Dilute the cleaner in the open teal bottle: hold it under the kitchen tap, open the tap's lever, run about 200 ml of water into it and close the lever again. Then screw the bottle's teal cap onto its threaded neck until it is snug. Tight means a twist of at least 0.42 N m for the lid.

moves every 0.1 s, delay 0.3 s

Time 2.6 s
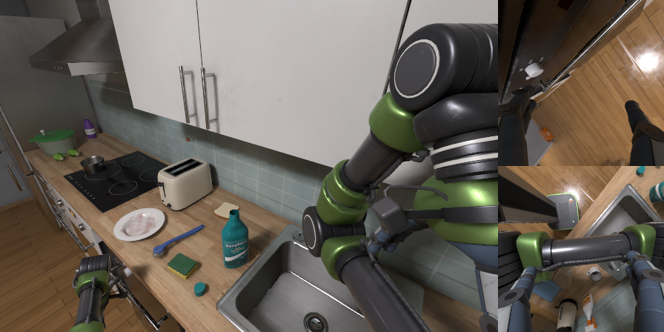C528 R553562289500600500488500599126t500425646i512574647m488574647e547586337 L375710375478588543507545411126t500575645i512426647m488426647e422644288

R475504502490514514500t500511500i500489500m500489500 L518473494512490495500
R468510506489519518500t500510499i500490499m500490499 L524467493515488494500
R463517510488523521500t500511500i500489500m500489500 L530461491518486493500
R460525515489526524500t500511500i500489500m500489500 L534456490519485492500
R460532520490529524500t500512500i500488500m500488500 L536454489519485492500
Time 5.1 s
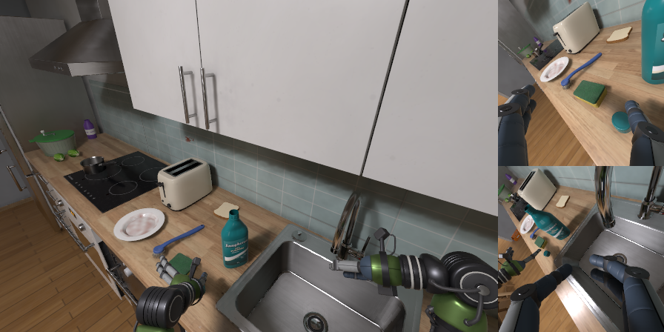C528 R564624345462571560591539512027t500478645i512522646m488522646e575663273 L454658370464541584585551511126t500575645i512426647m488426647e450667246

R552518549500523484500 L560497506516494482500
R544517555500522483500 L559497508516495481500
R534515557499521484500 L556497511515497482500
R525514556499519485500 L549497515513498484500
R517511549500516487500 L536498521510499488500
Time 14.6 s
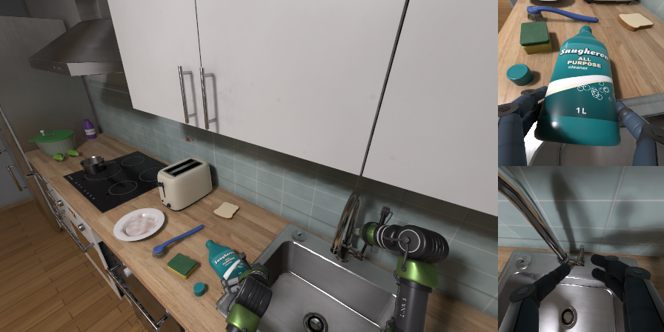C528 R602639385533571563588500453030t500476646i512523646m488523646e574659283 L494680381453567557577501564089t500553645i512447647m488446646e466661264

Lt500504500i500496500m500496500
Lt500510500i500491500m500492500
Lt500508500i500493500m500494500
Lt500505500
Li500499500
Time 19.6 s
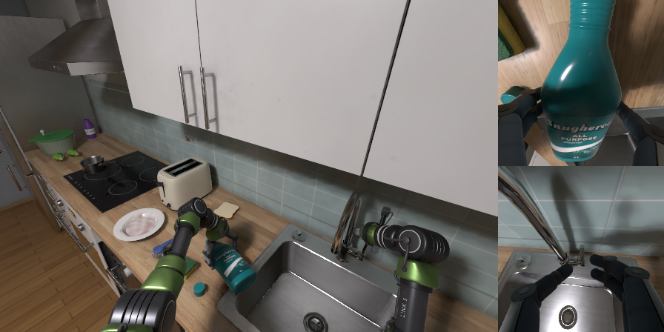C528 R602639384533571563588500453024t500480644i512521646m488521646e574659283 L480677399517597481578499562091t500554645i512446647m488445646e452622312

L556480483527516499500
L553484482527516499500
L549488481528516499500
L545492482528515500500
R499499499 L542497482528515500500
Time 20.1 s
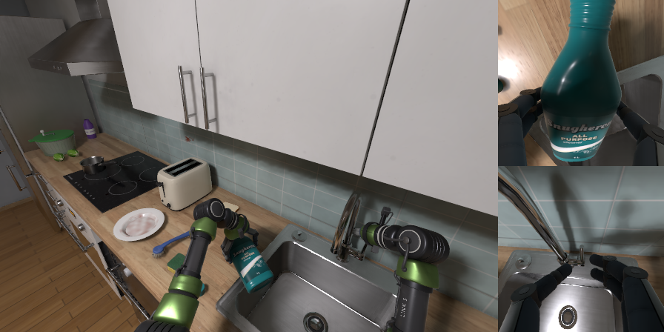C528 R602639384533571563588500453026t500478645i512521647m488521647e574659283 L500666396516598507588482544091t500554645i512446647m488445646e460635301

R500501501 L540500482528514500500
R502504503 L538503481528514500500
R503507506 L536506481528514501500
R504510507 L534507481529514501500
R504512509 L534508480529514502500
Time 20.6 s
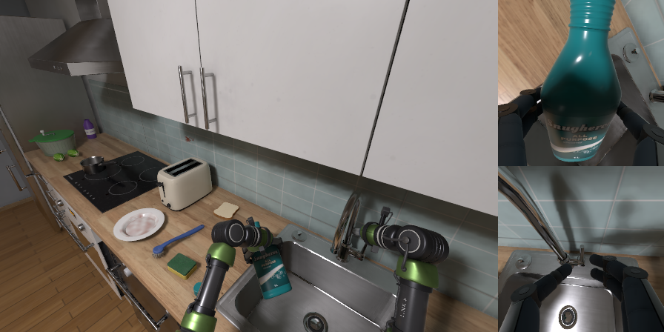C528 R602639384533571563588500453026t500478645i512521647m488521647e574659283 L519663390521589540595471515091t500554645i512446647m488445646e466648287

R505513511 L535509478529513502500
R506513512 L535509477529513502500
R506513512 L536510476529512502500
R506513512 L536509475530512502500
R505512511 L538509474530512503500
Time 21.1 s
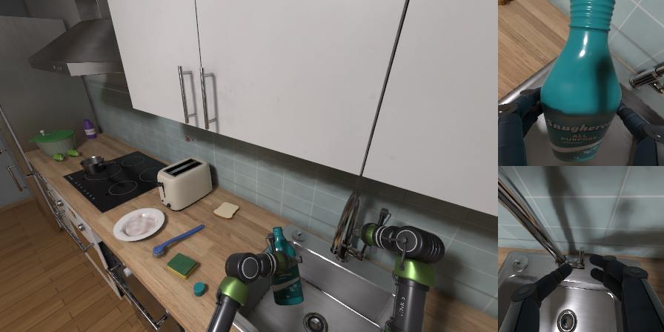C528 R604643388533571563588500453026t500478645i512521647m488521647e574658283 L534666384530568567595474485091t500554645i512446647m488445646e466657273

R505511510 L540507474529511503500
R505510509 L542506475526510503500
R504510508 L542504481520507503500
R504509507 L540502487513505502500
R503507506 L535500494507503501500
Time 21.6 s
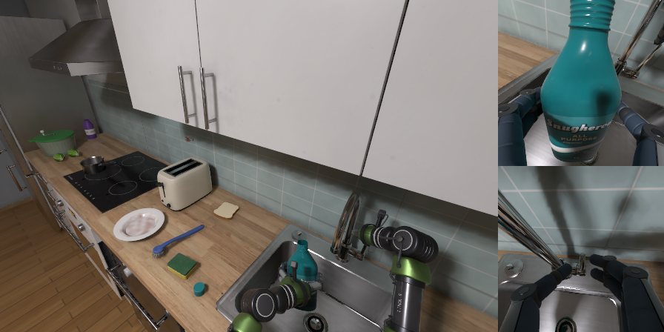C528 R607649393533571563588500453026t500478645i512521647m488521647e575658285 L550669375540538583591489461091t500554645i512446647m488445646e466661262

R502505505 L528499498
R501503503 L518498499
hold
hold
hold
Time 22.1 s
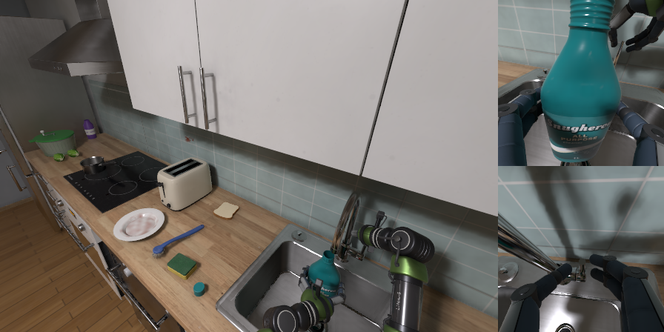C528 R609653397533571563588500453026t500478645i512521647m488521647e575657285 L565670370545523586589500453091t500554645i512446647m488445646e471660262

hold
hold
hold
hold
R499498498
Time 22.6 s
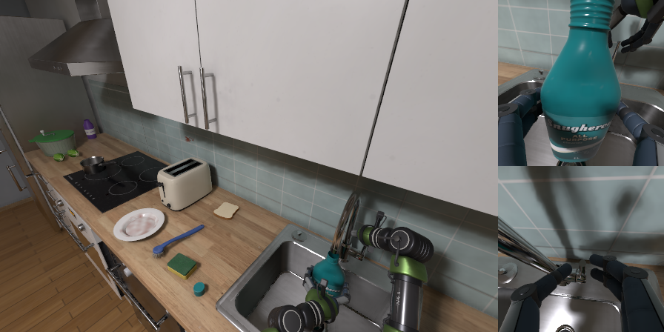C528 R609653397533571563588500453026t500478645i512521647m488521647e575657286 L568670370546523586588500453091t500554645i512446647m488445646e473659263

hold
hold
hold
R501501500t500504500i500495500m500495500
R503503502i500494500m500494500
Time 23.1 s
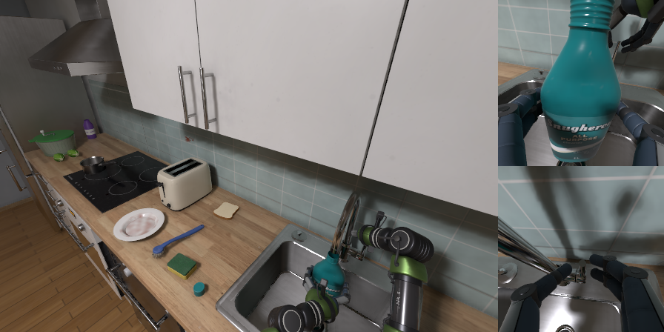C528 R609653397533571563588500453026t500478645i512521647m488521647e575657286 L568670370546523586588500453091t500554645i512446647m488445646e473659263

R503504502t500505500
R503503501t500505500i500494499m500494499
Rt500505500i500494500m500494500
R500500499t500505500
Rt500505500i500495500m500495500
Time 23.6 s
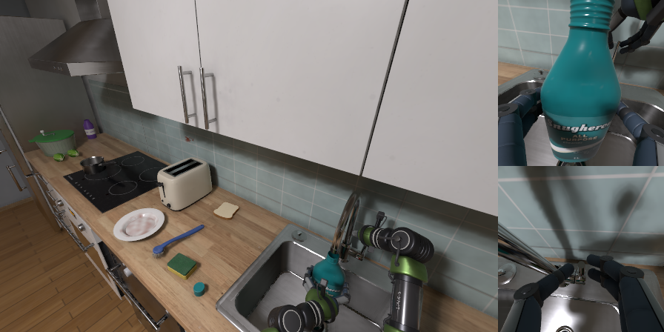C528 R610654398533571563588500453017t500482645i512516647m488516647e576657286 L568670370546523586588500453091t500554645i512446647m488445646e473659263

Rt500499500i500494500m500494500
Ri500494500m500499500
Rt500502499i500499499m500498499
R496500495t500511496i500496497m500494497
R490500488t500517493i500492495m500489495
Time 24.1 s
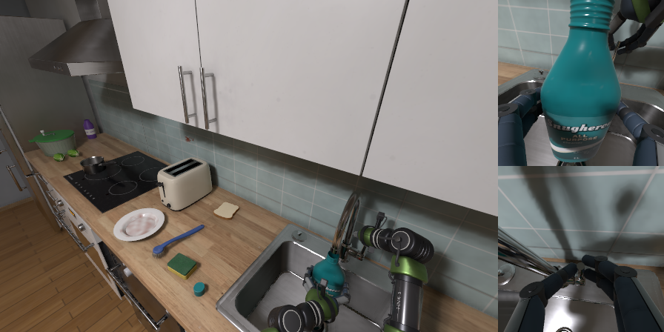C528 R610655398533571563588500453006t500486646i512509647m488510647e576657286 L568670370546523586588500453091t500554645i512446647m488445646e473659263

R483503479t500515494m500490496
R478508471t500515494i500490496m500489496
R477512469t500515493i500489495m500488495
R479515472t500517492i500489495m500488494
R485514479m500488494
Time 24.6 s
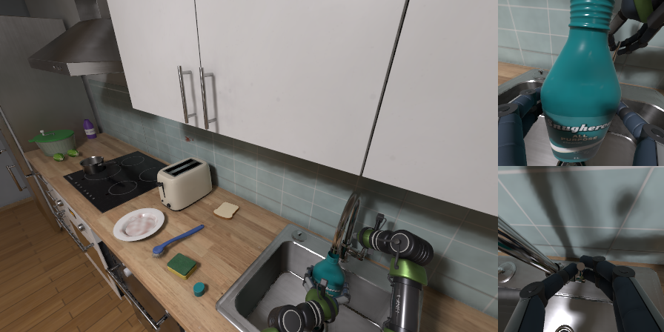C528 R608655396533570563588500453002t500488645i512506646m488509646e574658283 L568670370546523586588500453091t500554645i512446647m488445646e473659262

R491509486499500500500i500492496
Ri500491496
hold
hold
L499498498
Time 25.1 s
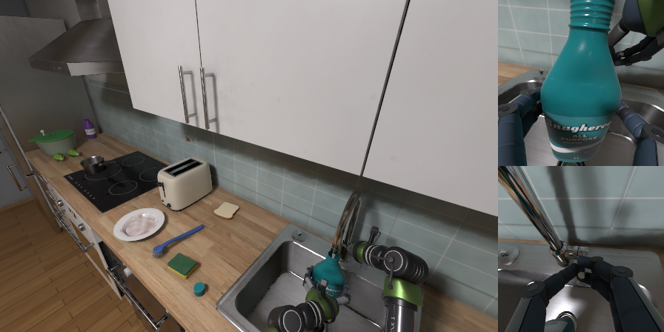C528 R601660387533570563588500453000t500491644i512503644m488499642e569663274 L568670370546523586588500453091t500554645i512446647m488445646e473659262

hold
hold
hold
hold
hold
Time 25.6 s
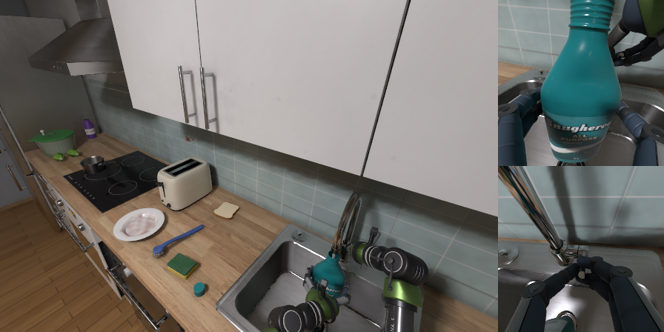C528 R601660387533570563589500453000t500491644i512503645m488498642e569663273 L568670370546523586588500453091t500554645i512446647m488445646e473659262

hold
hold
hold
hold
hold
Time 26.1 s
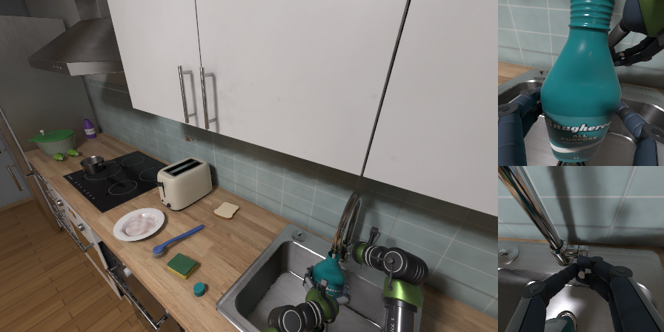C528 R601660387533570563589500454000t500491644i512503645m488498642e569663273 L568670370546523586588500453091t500554645i512446647m488445646e473659262

hold
hold
hold
hold
hold
